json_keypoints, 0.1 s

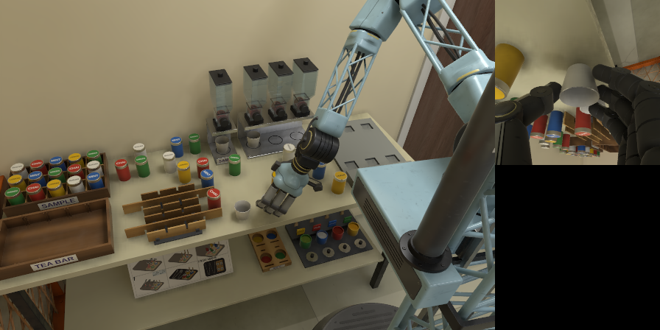R 414 356 66, 20 39 -90, -91 41 -3, 44, tips 0 -33 175, 30 28 177, 0 35 178, -30 29 177. Base. Camera -402 600 962, 73 -15 -66, -19 -98 1
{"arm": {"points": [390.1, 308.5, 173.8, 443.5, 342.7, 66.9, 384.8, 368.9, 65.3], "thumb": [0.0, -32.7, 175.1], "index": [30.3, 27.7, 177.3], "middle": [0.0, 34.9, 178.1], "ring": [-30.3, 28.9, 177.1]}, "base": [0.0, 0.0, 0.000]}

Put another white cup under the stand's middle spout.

{"arm": {"points": [396.9, 305.8, 209.2, 444.1, 341.5, 102.0, 400.2, 362.4, 100.7], "thumb": [0.0, -26.7, 174.1], "index": [30.3, 27.3, 177.4], "middle": [0.0, 27.3, 177.0], "ring": [-30.3, 28.0, 177.1]}, "base": [0.1, 0.0, 0.000]}
